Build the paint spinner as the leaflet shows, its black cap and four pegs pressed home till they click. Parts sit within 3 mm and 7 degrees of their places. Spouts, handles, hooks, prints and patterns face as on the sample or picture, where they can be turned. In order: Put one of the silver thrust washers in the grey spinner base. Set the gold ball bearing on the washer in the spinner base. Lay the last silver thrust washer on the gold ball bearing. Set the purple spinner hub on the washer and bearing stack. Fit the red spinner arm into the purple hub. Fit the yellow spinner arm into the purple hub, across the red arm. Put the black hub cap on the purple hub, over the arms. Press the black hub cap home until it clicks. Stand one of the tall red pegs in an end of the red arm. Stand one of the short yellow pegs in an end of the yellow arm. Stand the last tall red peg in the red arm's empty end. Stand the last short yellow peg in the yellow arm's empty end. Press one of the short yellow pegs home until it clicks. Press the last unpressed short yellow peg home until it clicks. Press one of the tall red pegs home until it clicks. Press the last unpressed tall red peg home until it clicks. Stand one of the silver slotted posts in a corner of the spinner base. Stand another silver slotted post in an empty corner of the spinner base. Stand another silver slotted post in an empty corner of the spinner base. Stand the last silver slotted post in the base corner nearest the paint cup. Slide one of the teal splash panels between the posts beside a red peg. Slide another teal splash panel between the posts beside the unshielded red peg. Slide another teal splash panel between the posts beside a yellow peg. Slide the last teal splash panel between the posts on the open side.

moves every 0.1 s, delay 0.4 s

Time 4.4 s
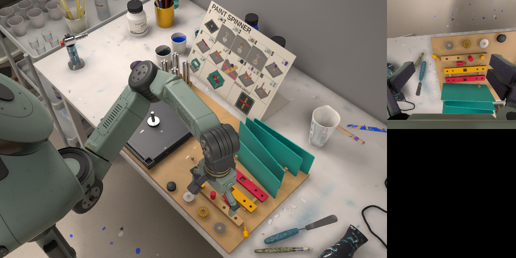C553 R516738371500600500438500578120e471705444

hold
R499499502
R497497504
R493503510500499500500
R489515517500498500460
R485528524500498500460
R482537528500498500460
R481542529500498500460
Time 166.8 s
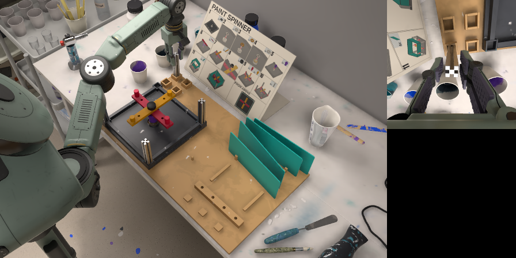C553 R484766536500600500419500442030e426722468

hold
R500499500
R500495500
R500488500
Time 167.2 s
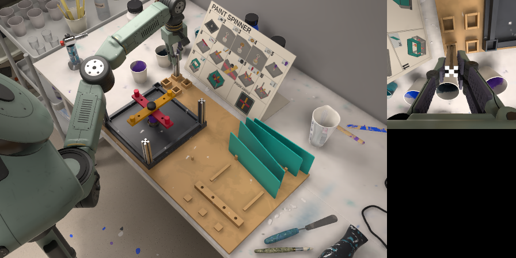C553 R484766536500600500419500442020e426722468

R499479499
R496473496500499500500
R487474488500497500500
R477477479500495500500
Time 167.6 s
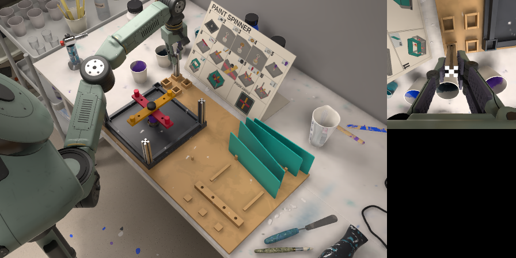C553 R484765536500600500419500442019e427722468

R468483471500494500500
R465489468499493500500
R469499471499494500500
R476506477499495500500
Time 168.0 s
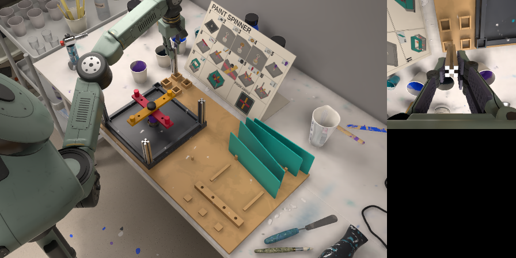C553 R481755533500600500420500440019e425717467

R486511487499497500500
R493512494
R499508499
R500503500
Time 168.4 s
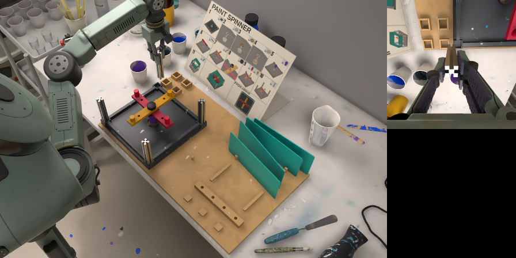C553 R468752521500600501426501433019e403713464

hold
hold
R500503500500499500500
R500505500499499500500
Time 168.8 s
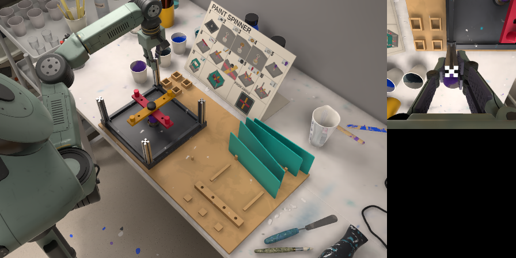C553 R465755518500600500427500432019e397714463

R500505501
R501504501
R500505500
R500506499
R500510500
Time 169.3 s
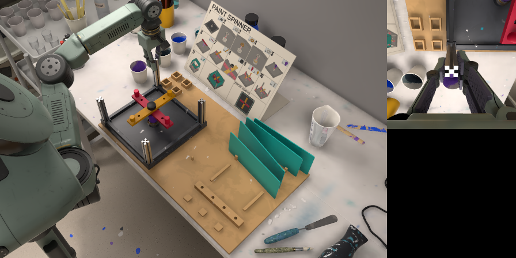C553 R465757518500600500428500431019e396715463

R500513500
R500511500
hold
hold
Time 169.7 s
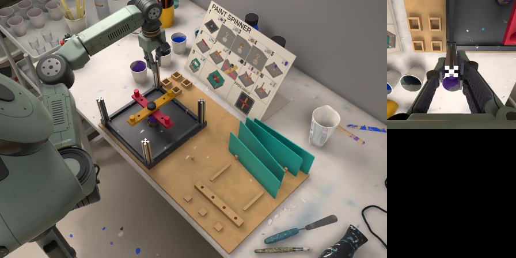C553 R465759519500600499428500431019e396716463

R500500500500500500510
hold
hold
hold
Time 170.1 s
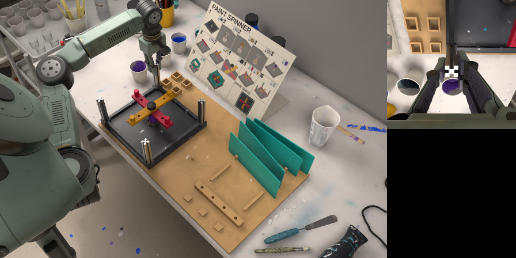C553 R465763519500600499428500431019e396718464

R500499500
R500494500
R500487500
R500478500
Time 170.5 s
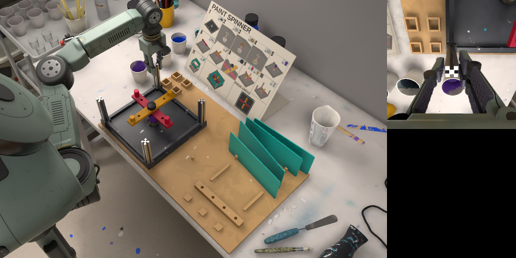C553 R465763518500600499428500431030e396718464

R501472499
R507475492499500499500
R515483483498501498500
R524490472497501497500
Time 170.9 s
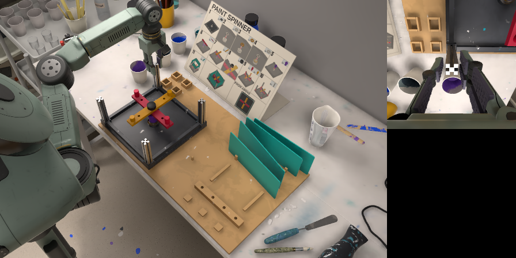C553 R465760519500600499428500431029e396717464

R531493464497501497486e505494499
R535496459496502496500e507495500
R536498458495502496500
R536500458495502496500
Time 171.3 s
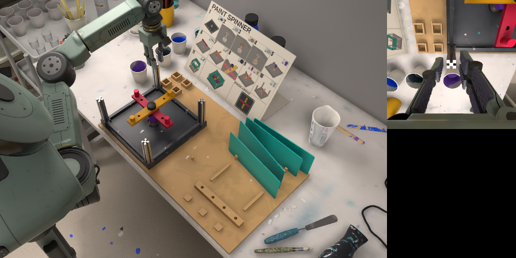C553 R468751515502600498427500431030e398713463

R537499457495502496500
R535499458495501496500
R536500458494501495500
R537501457495502495500
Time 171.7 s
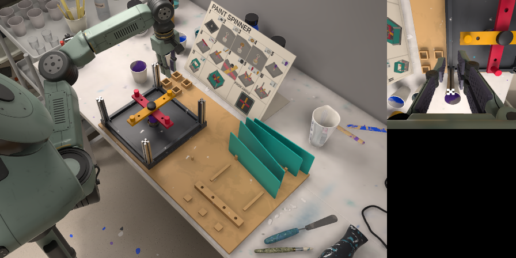C553 R482749500506600493426500433018e401711463

R536501458495502496500
R536501457495502496500
R536502458495501496500e521501502
R536502458495502496500e522501501
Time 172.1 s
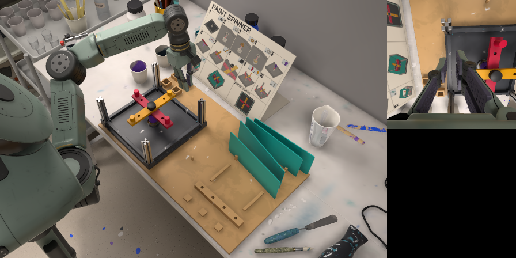C553 R497748482512598486425500434016e407712464

R536502457495502496500e525502501
R535503459495502496500e525505501
R536503459495501495500e527504500
R536503459495501495500e528505499
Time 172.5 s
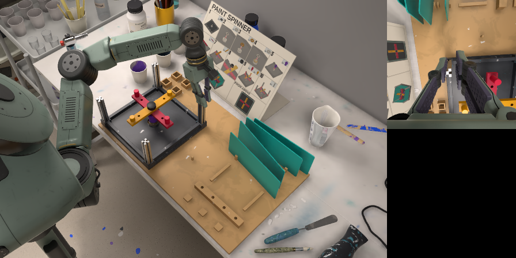C553 R512749465517596480423500436016e415712465

R536503458495502496500e530506498
R535505458495502496500e531506497
R535507459495502496500e530507496
R531509464495501496500e527507496
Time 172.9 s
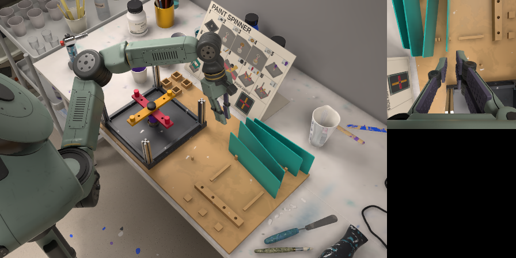C553 R528750447522594473421500438015e426713466

R525510471496501497500
R515511483
R507511492
R501508499
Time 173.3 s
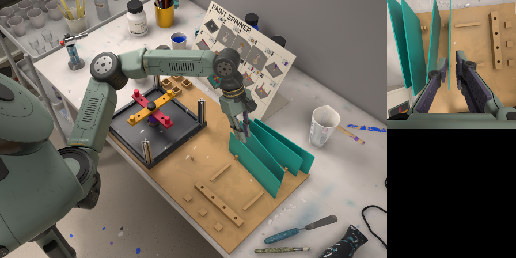C553 R542752430525590466420500440015e439716464

hold
hold
hold
R500506500
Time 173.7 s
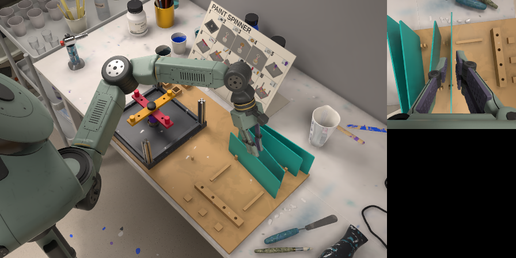C553 R550756422527589462419500441015e446718463

R500514500
R500523500499500500500
R499527500
R500526500
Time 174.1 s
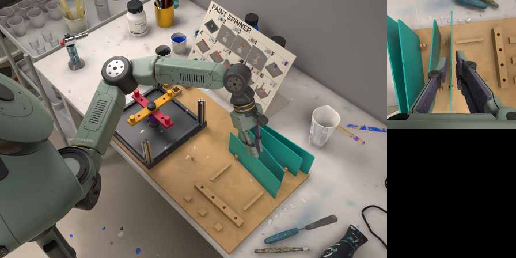C553 R550757422528588462419500441015e446719464

R500518500
R500511500
R499505500500500500484
R500501500
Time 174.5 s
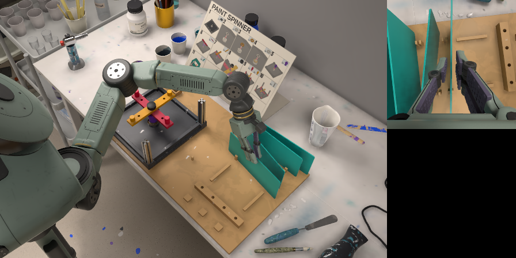C553 R549767422528588462419500441015e445723465

hold
hold
R500499500
R500492500
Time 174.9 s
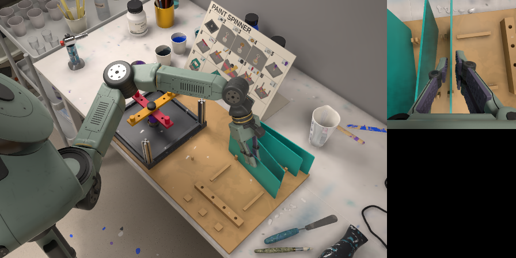C553 R549771422528588461419500441012e445725466

R500483500
R500471500
R500462500
R500456500
